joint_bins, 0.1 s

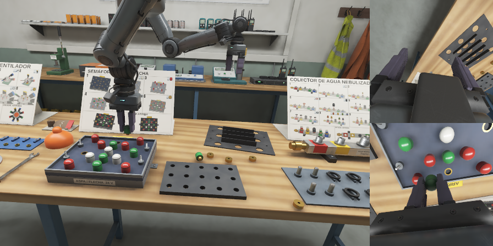R joints -22 73 -99 126 45 -45 -12, -89 -303 107, 0 0 -100, -94 35 0, 24. L joints 24 -11 -39 89 16 -115 25, 461 -50 271, 0 0 -100, 0 -100 0, 94. Torso joints 690. Base. Camera -104 -979 399, 30 88 -38, 95 -30 4

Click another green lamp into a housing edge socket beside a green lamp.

125 119 127 121 135 129 124 4 128 128 128 128 128 128 128 255 128 128 128 128
